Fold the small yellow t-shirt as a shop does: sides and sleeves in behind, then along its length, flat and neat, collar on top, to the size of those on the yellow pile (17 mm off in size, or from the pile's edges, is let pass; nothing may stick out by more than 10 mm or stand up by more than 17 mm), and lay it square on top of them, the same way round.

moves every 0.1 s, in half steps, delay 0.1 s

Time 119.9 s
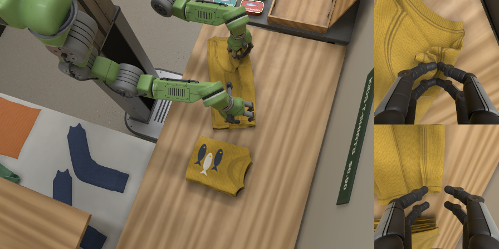C570 R498792346537593500593463501031t519476647i518523647m482524647r482476646e400740365 L499805421506600504587493549000t519507644i518493643m482495643r482504643e429755456

hold
L500494500
L500486500500502498500
L502480500502504498500
L504476500502506498500
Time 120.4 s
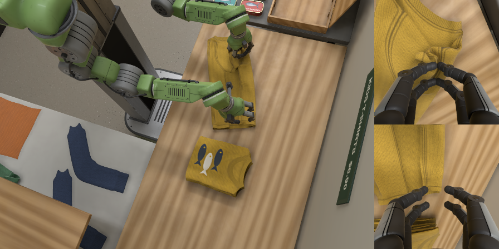C570 R498792346537593500593463501031t519476647i518523647m482524647r482476646e400740365 L500803421507600504587492548000t519507644i518493643m482495643r482504643e429755456

L508470500500508498500
L510470500500510496500
L510472500502510498500
L512472500502512498500
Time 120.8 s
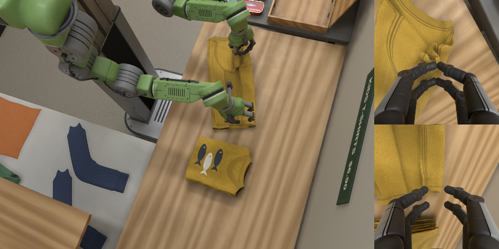C570 R498792346537593500593463501031t519476647i518523647m482524647r482476646e400740365 L502797421509600504590491542000t519507644i518493643m482495643r482504643e431754455

L514472500502514498500
L516474499500514500500
L520476499500516500500
L524476499500518500500
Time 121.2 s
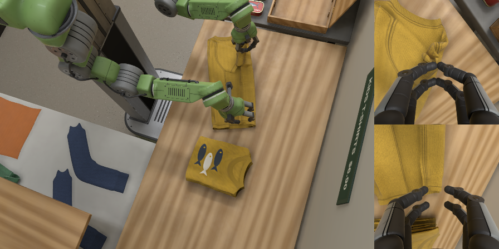C570 R498792346537593500593463501031t519476647i518523647m482524647r482476646e400740365 L507791421510599503595490530000t519507644i518493643m482495643r482504643e435752453

L524476499500520500500
L524478501500520500500
L526482501500520500500
L526488501500522500500
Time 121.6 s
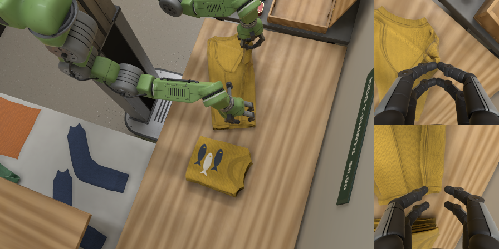C570 R498792346537593500593463501031t519476647i518523647m482524647r482476646e400740365 L512787421510600502598490517000t518507644i518493643m482495643r482504643e440750451

L526494501500522500500
L528498501500520500500
L528506501500522502500
L528510499500522506500
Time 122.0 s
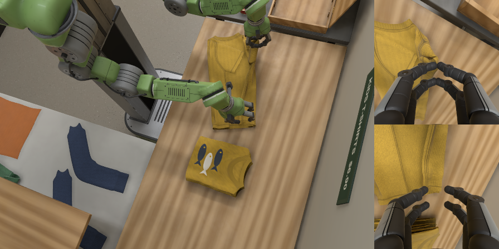C570 R498792346537593500593463501031t519476647i518523647m482524647r482476646e400740365 L519788421508600500600492498000t518507644i518493643m482495643r482504643e445748450

L528512501500522508500
L528514501500522508500
L526516501500522506500
L524518501500522506500
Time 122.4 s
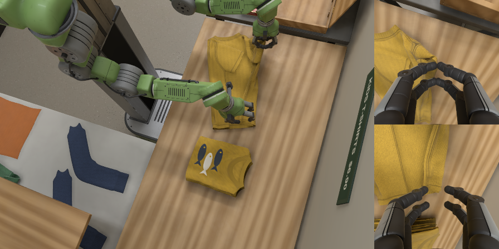C570 R498792346537593500593463501031t519476647i518523647m482524647r482476646e400740365 L524791421502600500599498484000t518507644i518493643m482495643r482504643e453745448

L524518501500520506500
L522518501500520506500
L518520499502520506500
L518522499502518506500
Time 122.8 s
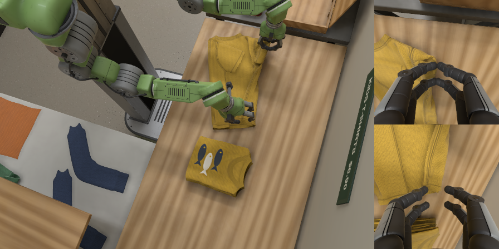C570 R498792346537593500593463501031t519476647i518523647m482524647r482476646e400740365 L530796421496600501594505468000t518507644i518493643m482495643r482504643e459742447

L518524499502518506500
L516524501502518506500
L514524502502514504500
L514524502502512502500
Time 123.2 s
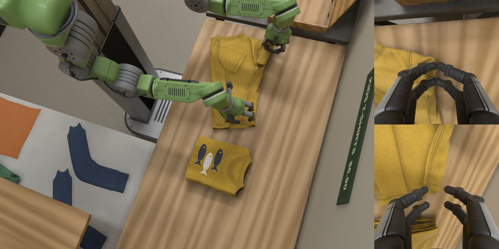C570 R498792346537593500593463501031t519476647i518523647m482524647r482476646e400740365 L533801421492600504590509458000t518508644i518493643m482495643r482504643e465739445

L512522502502510502500
L512520502500508502500
L508516502500506500500
L504510500500504500500
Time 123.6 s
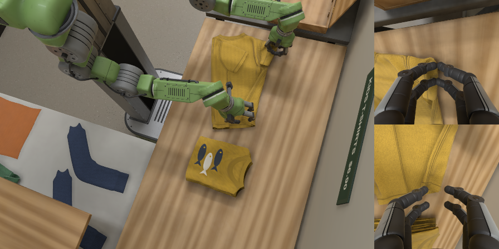C570 R498792346537593500593463501031t519476647i518523647m482524647r482476646e400740365 L536806421490599505587511452000t518508644i518493643m482495643r482504643e469736444

L500504500
hold
hold
hold
hold
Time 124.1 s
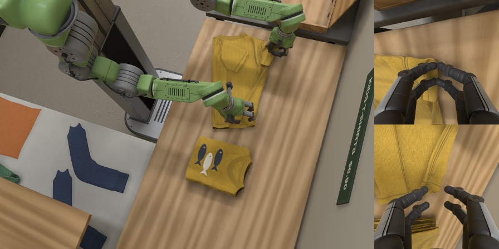C570 R498792346537593500593463501031t519476647i518523647m482524647r482476646e400740365 L536807421490599505587511451000t518508644i518493643m482495643r482504643e470736444

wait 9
L500498500t500477486i500531479m500530480r500471480
L502498500t500481490i500525485m500524486r500477486
Lt500483491i500523487m500521488r500479488
L500496500t500488495i500517492m500515493r500486493
Lt500499499i500503499m500502499r500499499
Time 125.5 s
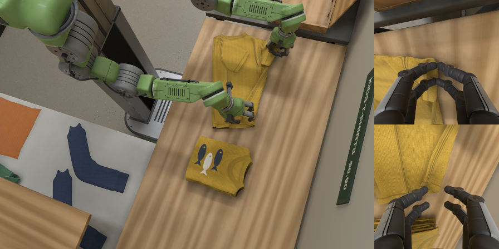C570 R498792346537593500593463501031t519476647i518523647m482524647r482476646e400740365 L537807421490599505587511451000t518508645i518493644m482494644r482505643e470735444

L498494500t500506502i500493503m500491503r500510503
L498492500t500506502i500492503
L498486502498500496500t500509501i500488502m500490502r500510502
L496480502496500492500t500504500i500495501m500496501r500505501
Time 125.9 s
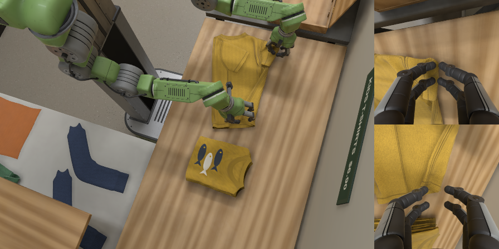C570 R498792346537593500593463501031t519476647i518523647m482524647r482476646e400740365 L537805421491599505587511451010t518513647i518487646m482487646r482513646e470736444

L494476502496500492500t500504500i500496500m500495500r500505500
L492474500496500492500i500498500m500497500r500503500
L486476496496500494500
L480480495498500494500
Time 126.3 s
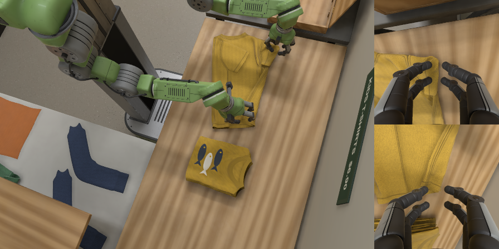C570 R498792346537593500593463501031t519476647i518523647m482524647r482476646e400740365 L536801421497600502587504451020t518518647i518482647m482482646r482518646e464739446

L478482495498500496500
L476484495498500498500
L480488495
L484492497
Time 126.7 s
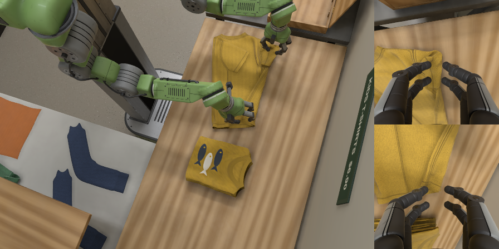C570 R498792346537593500593463501031t519476647i518523647m482524647r482476646e400740365 L532797419500600500587500451021t518519647i518482647m482482646r482518646e460742446

L490496498
hold
hold
hold
hold
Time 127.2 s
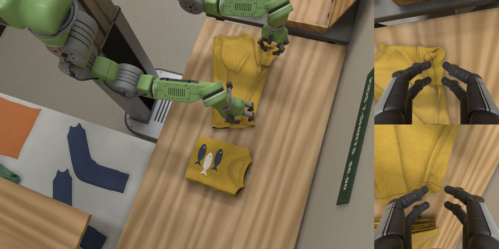C570 R498792346537593500593463501031t519476647i518523647m482524647r482476646e400740365 L530797419499600500587501451021t518519647i518482647m482482646r482518646e459742446

L498502500500496498500
L496506500500490498500t500499500
L496512500500484500500r500499500
L496516498500480500500i500501500m500501500
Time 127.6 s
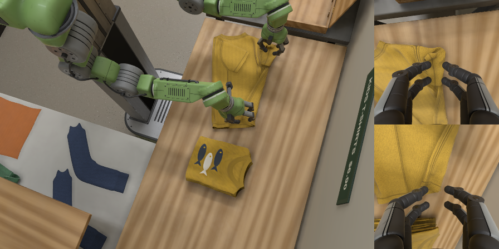C570 R498792346537593500593463501031t519476647i518523647m482524647r482476646e400740365 L530798419500600500590500457020t518518647i518482647m482482646r482518646e458743447

L496520498500480498500
L496522498500482498500
L496522500500488500500
L496520500500492500500
